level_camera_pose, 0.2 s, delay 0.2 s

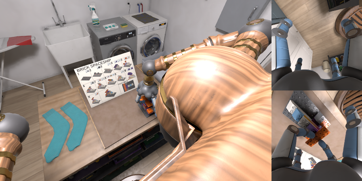R 74 691 515, 0 100 0, -87 0 -49, 25, tips 0 -22 163, 120 0 175, 0 22 163, -115 0 177. L -705 597 -107, 0 100 0, 65 0 76, 195, tips 0 110 179, 110 0 179, 0 -110 179, -110 0 179. Base. Head -50 48. Camera 1664, 0 75 66, 100 0 0
R519673379500600500413500451025t500500500i500500500m500500500r500500500 L324649223500600500565500576195t500500500i500500500m500500500r500500500 B500500500 E500500

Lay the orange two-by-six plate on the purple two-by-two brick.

R519673379500600500413500451026t500498500m500501500
